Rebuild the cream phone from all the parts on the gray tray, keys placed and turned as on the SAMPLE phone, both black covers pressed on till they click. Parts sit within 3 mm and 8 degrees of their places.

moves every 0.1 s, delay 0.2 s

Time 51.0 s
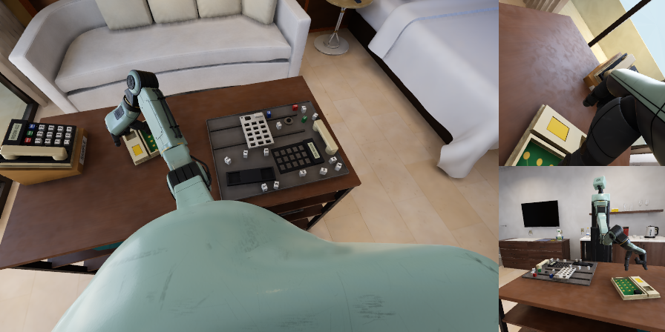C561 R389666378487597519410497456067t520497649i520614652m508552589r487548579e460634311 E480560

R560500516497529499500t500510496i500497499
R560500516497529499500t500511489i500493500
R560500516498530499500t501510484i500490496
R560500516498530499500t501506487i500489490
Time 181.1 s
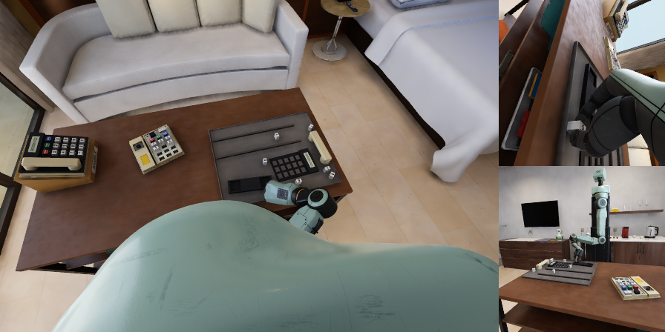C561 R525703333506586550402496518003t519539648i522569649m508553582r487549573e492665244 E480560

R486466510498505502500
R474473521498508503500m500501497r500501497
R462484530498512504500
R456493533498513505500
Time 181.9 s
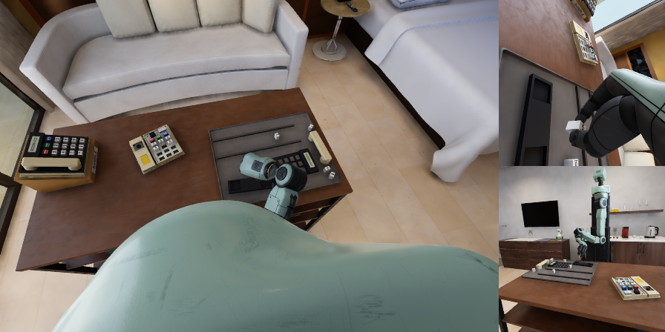C561 R501687352510590542410490542003t520540648i522570649m508554576r486551567e493665244 E480560

R451501530501511505500
R449500529501511505500
R447500529501510505500
R445500528501510505500
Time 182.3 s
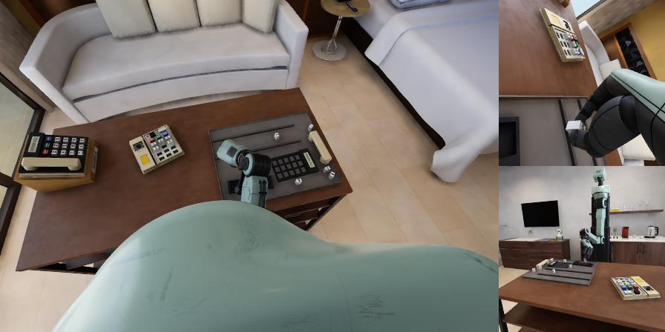C561 R480687365511591539420485558003t520540648i522570649m508554576r486551567e493665247 E480560

R444500526502510505500
R443501524502509505500
R443501522501509504500
R442500521501508504500
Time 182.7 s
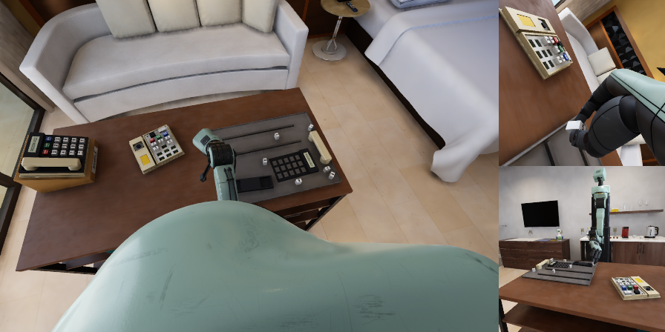C561 R456687378512592538431480570003t520540648i522570649m508554576r486551567e491665257 E480560

R441500519502508504500
R441501517502508504500
R441501515501507504500
R443503512501507503500
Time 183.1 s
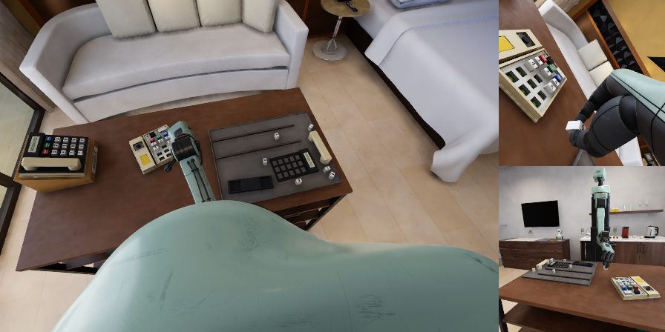C561 R430687387512592537442476578003t520540648i522570649m508554576r486551567e483662268 E480560

R449508510502506503500
R459514507502505502500
R473521504501503501500
R485523502
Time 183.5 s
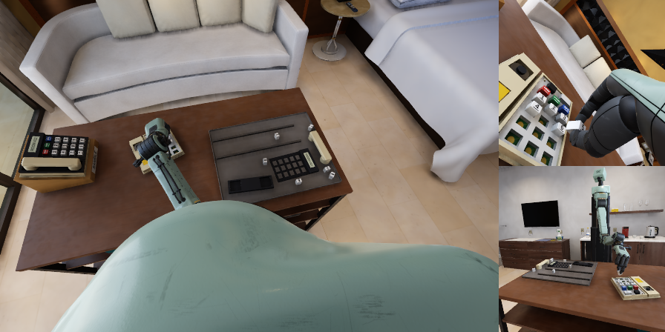C561 R407690393511592537452472583003t520540648i522570649m508554576r486551567e470657279 E480560

R494521501500500501500
R499514500
hold
R501502500
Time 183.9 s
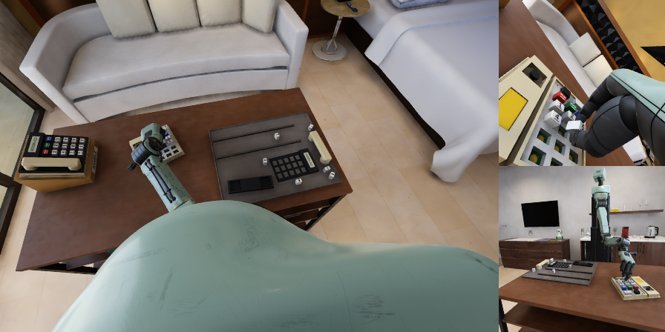C561 R400698394511592537454472584003t520540648i522570649m508554576r486551567e465654281 E480560

hold
hold
R500502501500503501500
R499504503499505502500
R499505502499503501500
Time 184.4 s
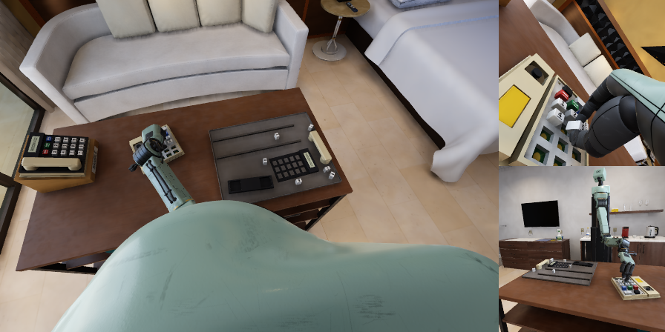C561 R401699394511592537454472584003t520540648i522570649m508554576r486551567e465655281 E480560

R500505500t503512497i501491497
hold
R501501500
R502501500500500499500
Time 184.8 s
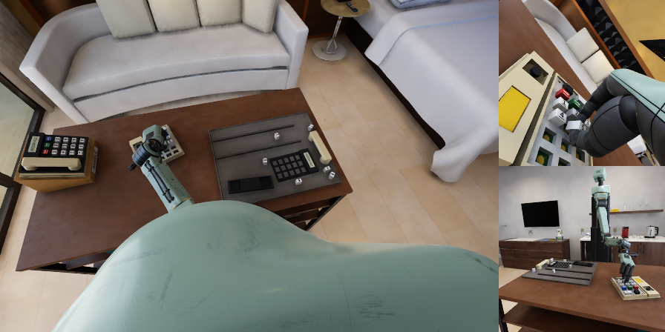C561 R400701395511593536458472586003t520540648i522570649m508554576r486551567e464654282 E480560

R502501500500500497500
R499502500500501493500
R496503499501501489500
R494503499502501487500
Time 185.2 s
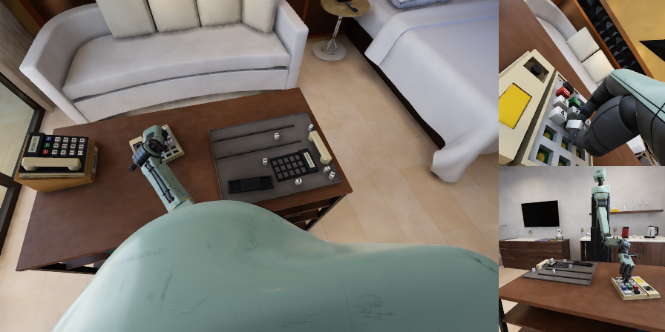C561 R401702395513592536458472586003t521540648i522570649m508554576r486551567e464654282 E480560

R495504500502501486500t500510497
R497503500502501491500
hold
hold
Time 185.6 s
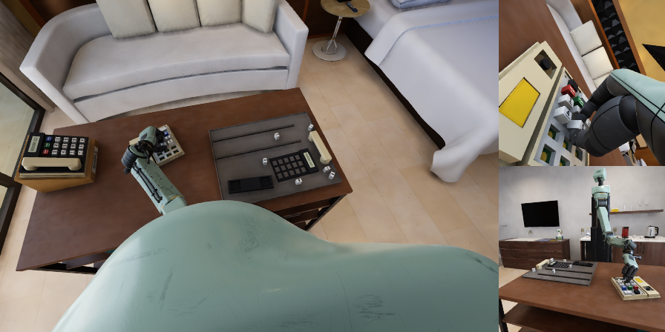C561 R399702395531587538455479587003t520541648i522570649m508554576r486551567e457650285 E480560

hold
R501502501t501505499i501495499
Rt499500500i500499500
R501502501499500501500t500499500i500501500
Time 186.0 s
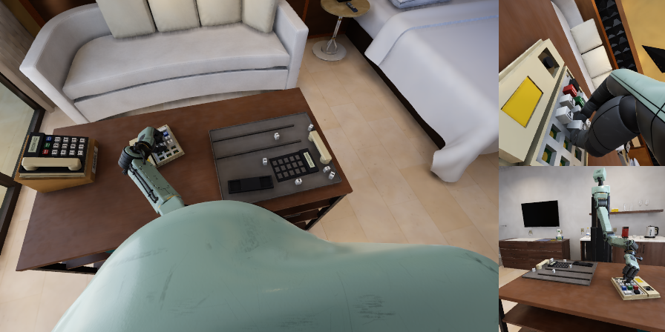C561 R399702394533586538454479587003t520541648i522570649m508554576r486551567e456650285 E480560

hold
Rt501499500i500501500
R500501500500500500500t501498500i500502500
R500497500t500495500i499506500m500500501r500500501
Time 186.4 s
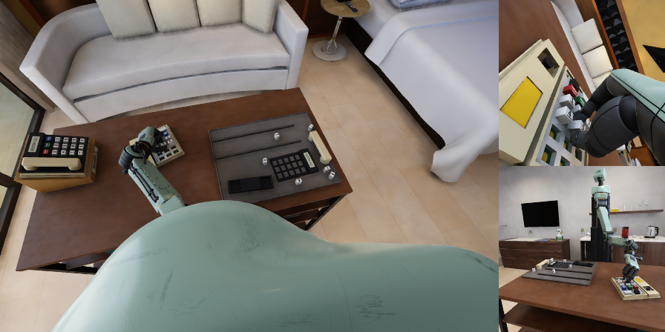C561 R399702395533587538455480587004t519540648i522571650m508554576r486551567e456650285 E480560

R500492500t500490500i498512500m500500502r500498506
R500487500t500489501i497517500m500499508r500497508
R500482501i497517500m500499505r500497508
R502480501t500497500i498513500m500499509r500499506
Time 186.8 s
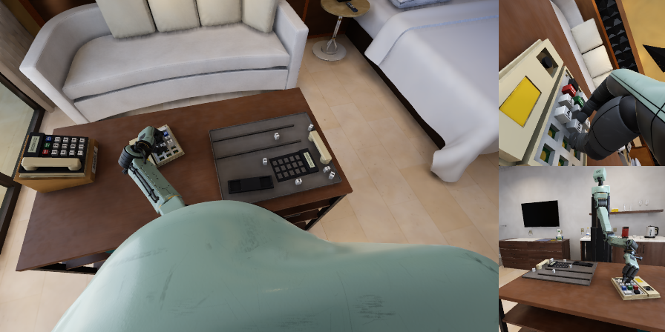C561 R400701394533587537455480587011t519534648i521575649m508554577r487551569e457650285 E480560

R508480500500502500500i500500501m500500506r500500504
R524485498499506500500i500495501m500500506
R541491497499509501500i501494500r500500502
R554497495498512501500
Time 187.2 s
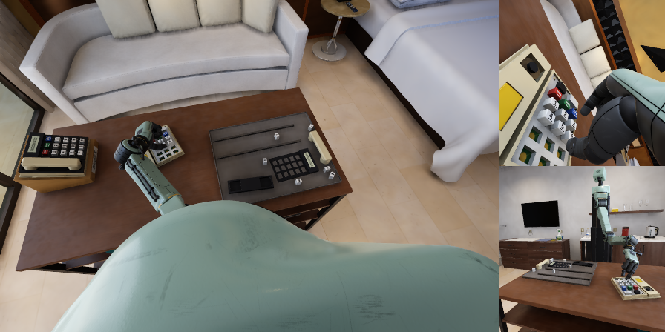C561 R401693394533587537455479587026t519527649i519592650m508552587r487548578e458651284 E480560

R560499493498515501500
R562500491498516501500i500499500
R563500490498517502500
R563500488498517502500
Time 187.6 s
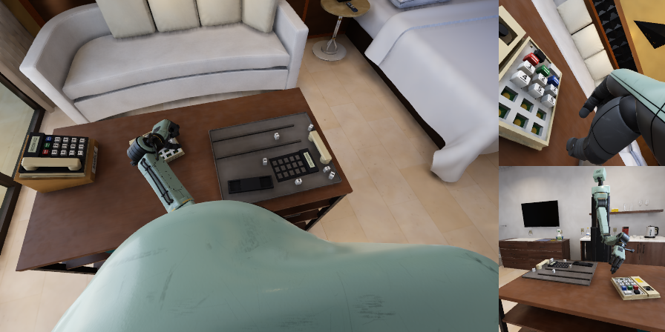C561 R423690391536588529472481594024t519527648i520586650m508552589r487548580e467656279 E480560

R562500487498518502500
R562501485498519502500
R562500484498519502500
R562500483498520502500
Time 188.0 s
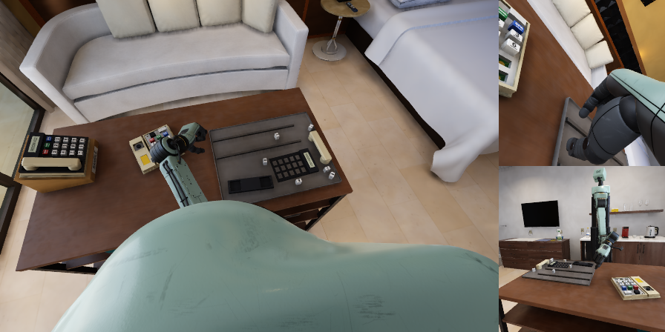C561 R451690385538591517497483598023t519527648i520586650m508552589r487548580e477660273 E480560

R562500481498521503500
R561500480499521503500
R561500480499522503500
R561500479499523503500
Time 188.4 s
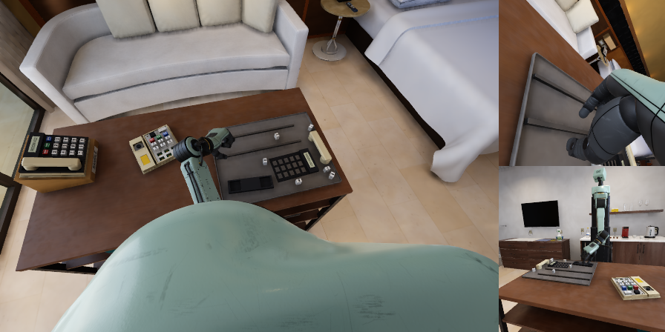C561 R478691376536593503527486595023t519527648i520586650m508552589r487548580e484662267 E480560

R561500478500524503500
R561500478500525503500
R562500478501526504500
R562499479501526504500
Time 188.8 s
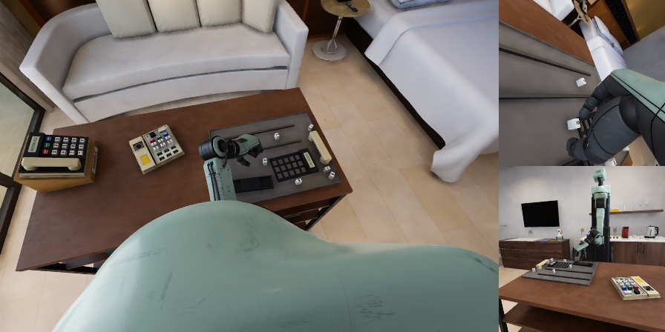C561 R504691366529596492559489580023t519527648i520586650m508552589r487548580e490664263 E480560

R561500479501526503500
R557500481502525502500
R551501483502522502500
R542505487502518502500
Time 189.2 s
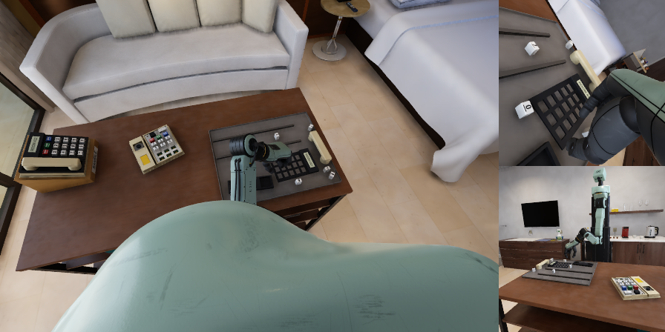C561 R531691355516597485586494551023t519527648i520586650m508552589r487548580e494664263 E480560

R531509490501513501500
R518513495500507499500
R507514499500503499500
R501509500
